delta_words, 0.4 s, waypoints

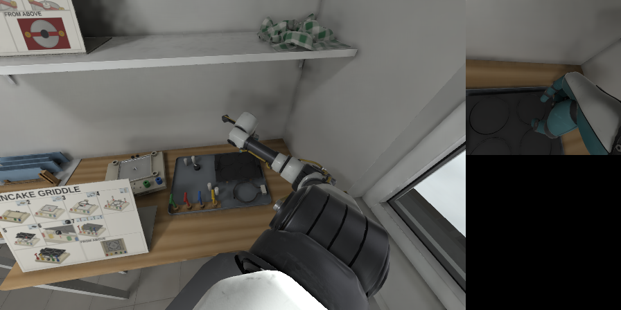R 52 587 618, -17 98 -8, 45 15 88, 21, tips 15 22 125, 15 72 126, 7 44 74, -10 40 66, -22 39 60. Base. Head -49 46. Camera 1556, 0 72 69, 100 0 0

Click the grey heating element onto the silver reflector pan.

R right 31 down 4 near 92 tipaway 16 cw 20 tipright 2 close 1t500500500i500500500m500500500r500501499l501500499 B501500500
